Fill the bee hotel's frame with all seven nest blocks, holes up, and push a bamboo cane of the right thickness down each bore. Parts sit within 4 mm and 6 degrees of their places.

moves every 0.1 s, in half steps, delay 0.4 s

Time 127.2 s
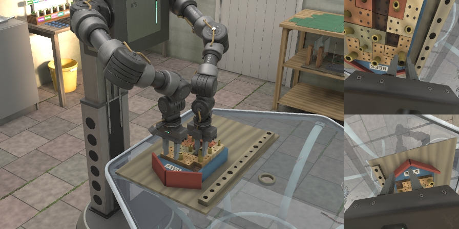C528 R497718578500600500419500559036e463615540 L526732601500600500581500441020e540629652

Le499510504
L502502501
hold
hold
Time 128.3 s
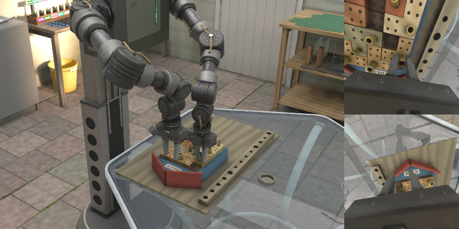C528 R497718578500600500419500559036e463615540 L526738601500600500581500441020e536636652

hold
L499478502
L500444500
L510414513500500500513
L527400537
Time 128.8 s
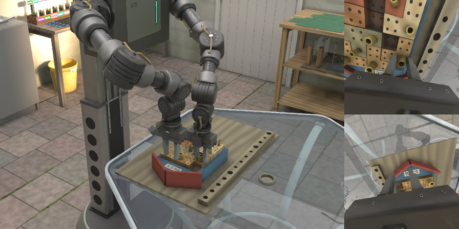C528 R497718578500600500419500559036e463615540 L526738601500600500581500441028e536636652

L549414570e604438556
L572442599
L582476618
L587492625
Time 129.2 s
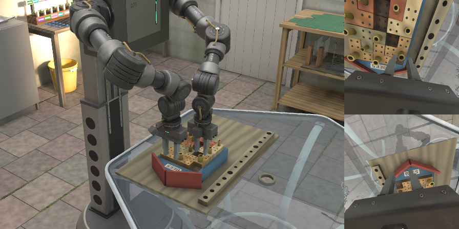C528 R497718578500600500419500559036e463615540 L527726603500600500581500441028e542630653

L584500625
L586500626e576484619
L576502610
L564502590
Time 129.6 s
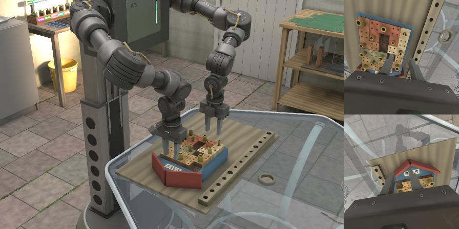C528 R497718578500600500419500559036e463615540 L541716622500600499581499441041e564621669

L544506566
L528506541
L514508521
L507508508
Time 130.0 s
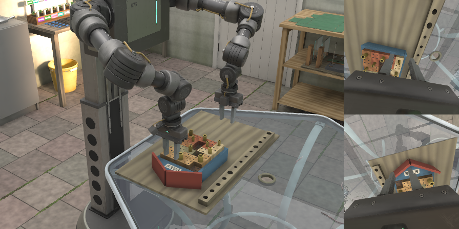C528 R497718578500600500419500559036e463615540 L557716646500600499581500441041e579618692

L502506501
L500504500
hold
hold
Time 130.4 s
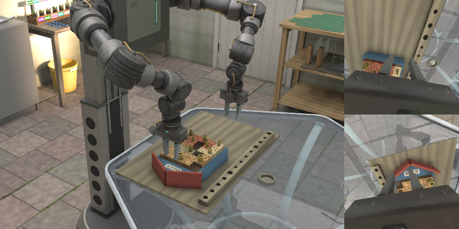C528 R497718578500600500419500559036e463615540 L563717654500600500581500441041e583618703

hold
hold
hold
hold
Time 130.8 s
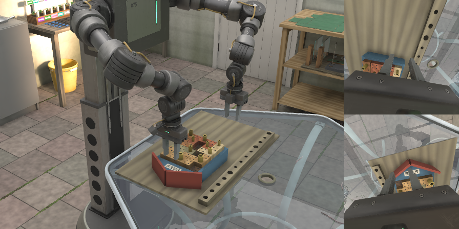C528 R497718578500600500419500559036e463615540 L563718654500600500581500441041e583619703

hold
hold
hold
hold
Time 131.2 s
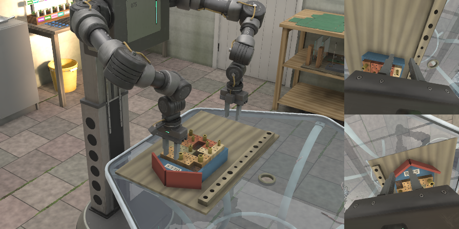C528 R497718578500600500419500559036e463615540 L563718654500600500581500441041e583619703

hold
hold
hold
hold
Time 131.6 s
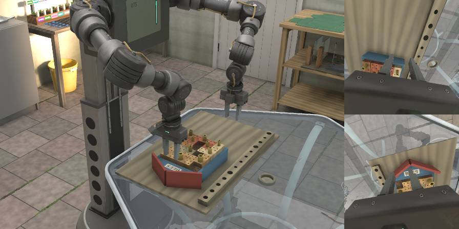C528 R497718578500600500419500559036e463615540 L563718654500600500581500441041e583619703

done
